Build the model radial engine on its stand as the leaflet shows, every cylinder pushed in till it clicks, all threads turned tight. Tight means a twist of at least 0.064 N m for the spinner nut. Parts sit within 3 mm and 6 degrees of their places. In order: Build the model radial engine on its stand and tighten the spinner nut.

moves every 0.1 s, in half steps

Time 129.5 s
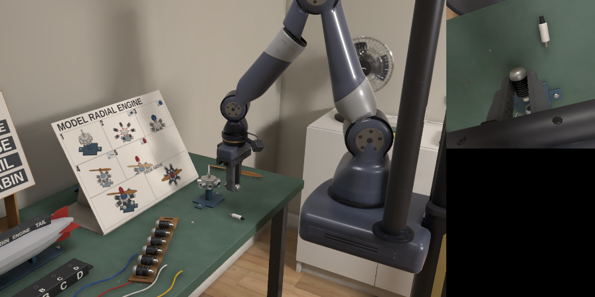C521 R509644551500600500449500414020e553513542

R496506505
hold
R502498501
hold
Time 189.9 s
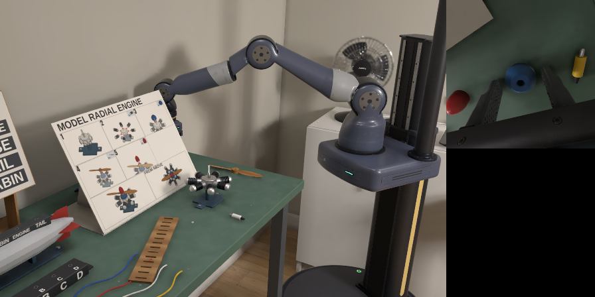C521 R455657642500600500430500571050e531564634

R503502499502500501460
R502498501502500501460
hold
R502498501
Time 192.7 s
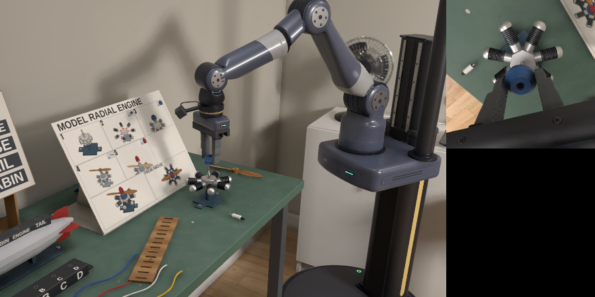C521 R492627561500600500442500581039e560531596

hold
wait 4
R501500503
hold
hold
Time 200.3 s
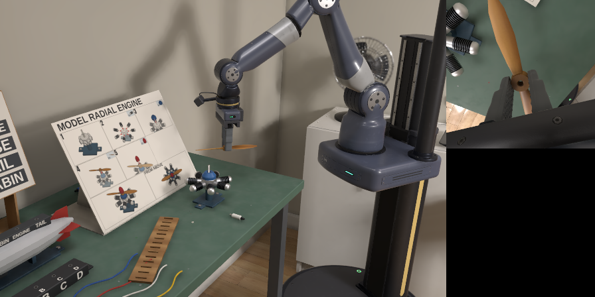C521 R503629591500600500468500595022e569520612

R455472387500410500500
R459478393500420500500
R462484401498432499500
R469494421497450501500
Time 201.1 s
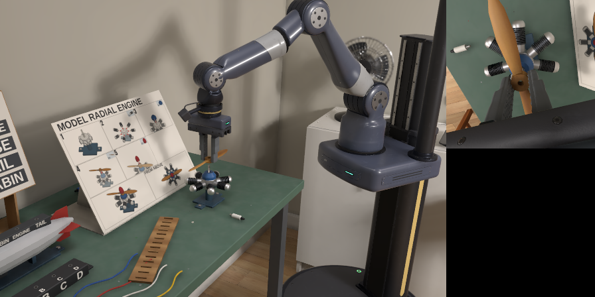C521 R491627561500600500415500552022e559532596

R501502503
hold
hold
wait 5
R503502503
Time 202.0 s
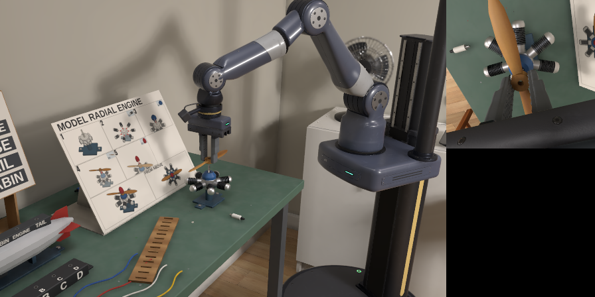C521 R491627562500600500415500552022e559532596

R503506503497500501500
R501508503
R501510503
R501512503
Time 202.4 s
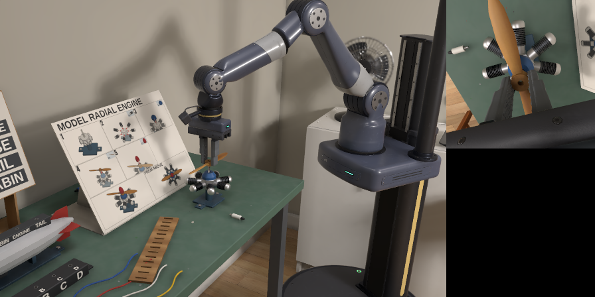C521 R491630562500600499415500552022e559532596

R501514503
R501516503
R502518501
R502516501
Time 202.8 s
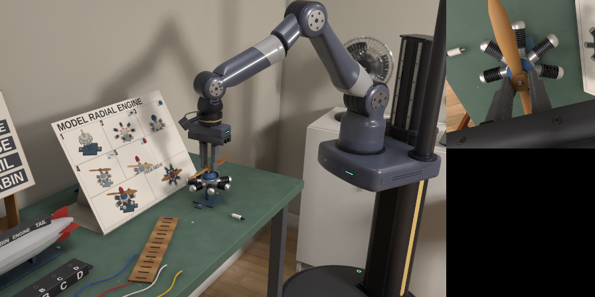C521 R491634562500600499415500552022e558533596

R502512501
R501504503
R501500503
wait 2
R501500503500500500510
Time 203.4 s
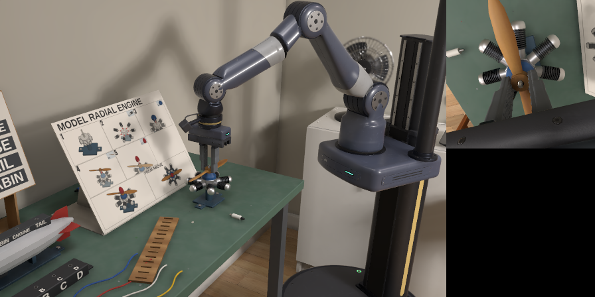C521 R491635562500600499415500552022e557534595

R501500503500500500509
hold
hold
R502492501
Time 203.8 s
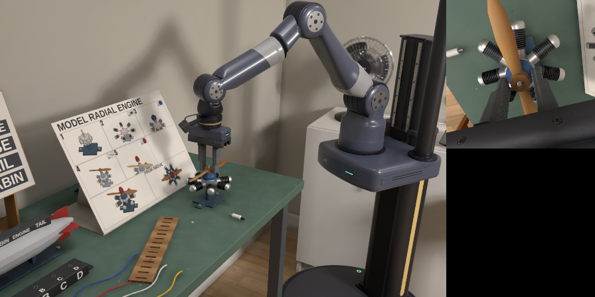C521 R491635562500600499415500552031e557534595

R502480501
R501464513500500500509
R499454537
R497460568
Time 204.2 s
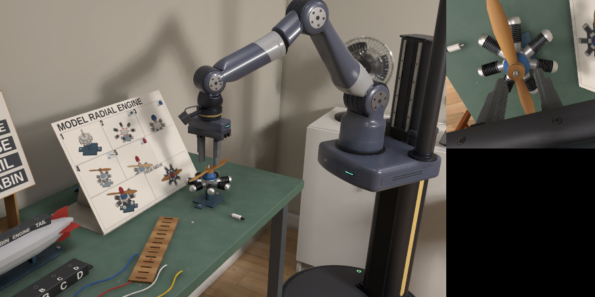C521 R491628565500600500415500553040e559531598

R495476598500498500500
R495488618
R495494624500498500500
R493498623
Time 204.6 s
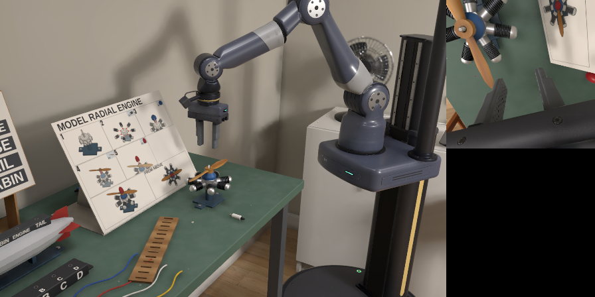C521 R490625588500600499414500551040e561525610

R493502623
R485506622502498501500
R471514614
R454530598
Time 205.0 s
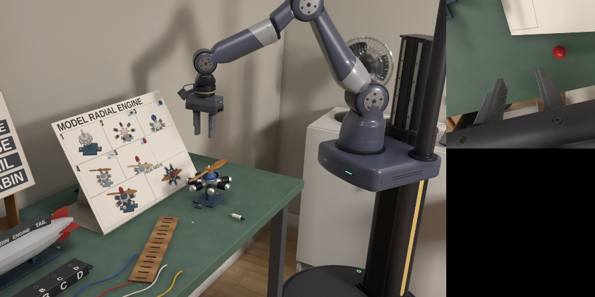C521 R486627615500600499414500550040e559526621

R437550575
R440566548500498500500
R458574526
R480564511
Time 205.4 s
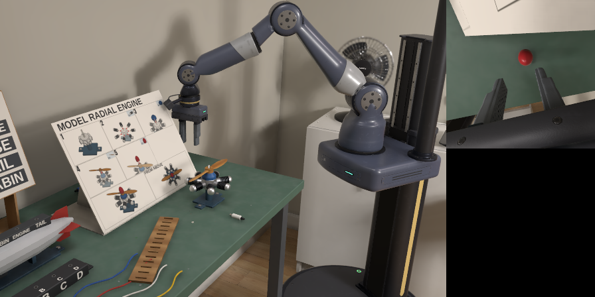C521 R475638626500600499413501550040e546538626

R494544504
R500522500
hold
hold
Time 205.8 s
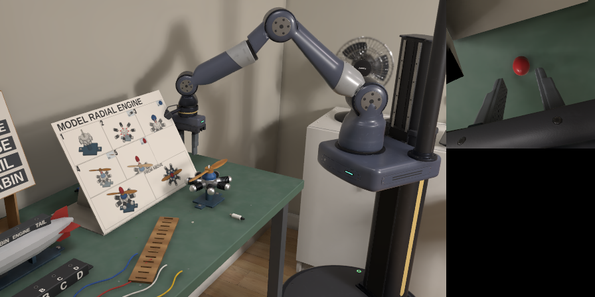C521 R473647627500600499413500550040e544541626

hold
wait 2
R501500498
hold
hold
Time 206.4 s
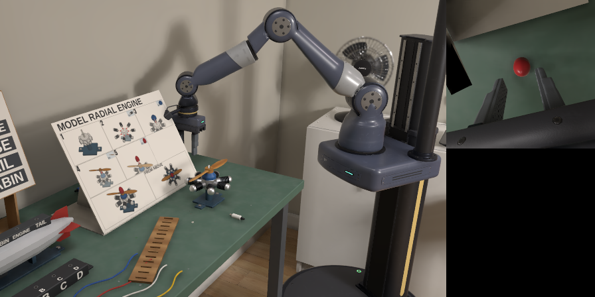C521 R473647626500600499413500550040e544541626

hold
R498522499
R496546498
R499550497
R500536500502500501460
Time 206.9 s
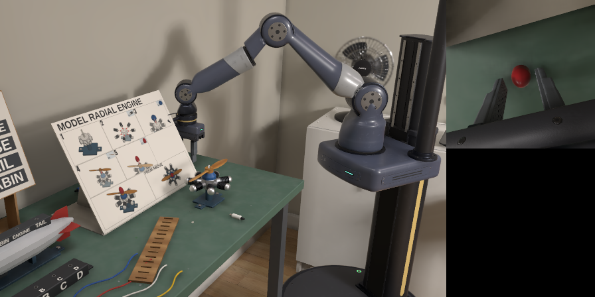C521 R472654626500600499413500550040e540545626

R502520501
hold
hold
hold
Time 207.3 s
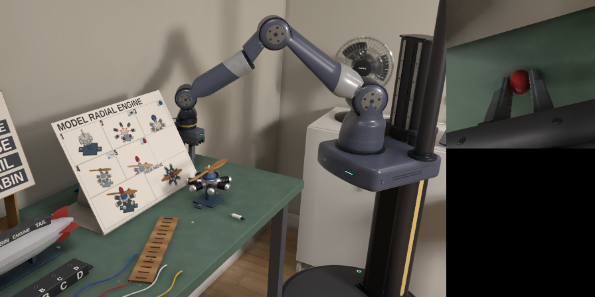C521 R472657626500600500413500550024e540547625

hold
R502496501
R502484501
R503466499
R505436498
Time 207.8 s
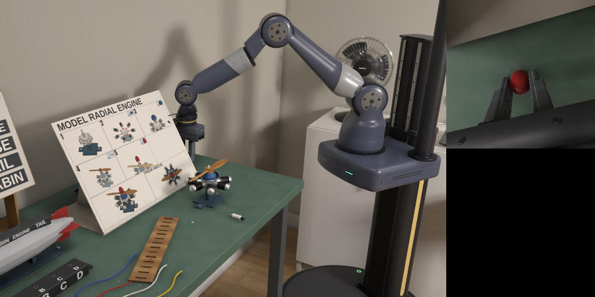C521 R472654626500600500413500550024e541545625

R511412496
R525394487
R542392474500494500500
R557408455500464500500
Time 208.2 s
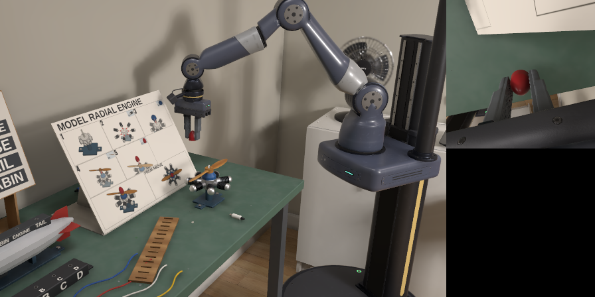C521 R479630622499600500411499545024e551532624

R562434437499430497500
R550460424499412497500
R532478416500404500500
R519490415500402500500
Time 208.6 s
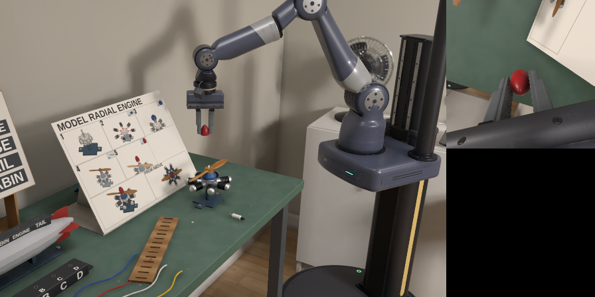C521 R488622605500600500402500479024e561524618

R512496416500404500500
R509498419500404500500
R509500419498404499500
R508500416498402499500
